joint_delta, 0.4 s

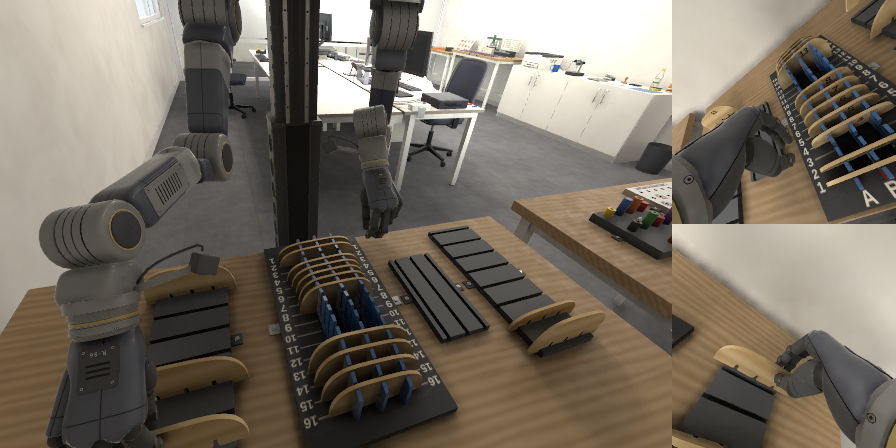R joints 15 46 5 48 10 -56 -21, 684 -348 109, 6 0 -100, 100 -3 6, 1, tips 15 38 124, 24 54 126, 6 55 125, -10 41 61, -21 40 55. L joints -13 -5 -19 116 -18 -82 32, 374 66 107, -7 -3 -100, -100 -3 7, 14, tips 15 -32 125, 24 -61 125, 6 -61 125, -10 -41 62, -22 -40 57. Torso joints 688. Base. Camera 877 -217 517, -76 30 -58, 33 94 6

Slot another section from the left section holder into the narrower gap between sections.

R448508482635448368599499t502516494i498491497m500492497r500501495l500501497 L601492628497625576285500t500500500i500500500m500500500r500500502l501500502
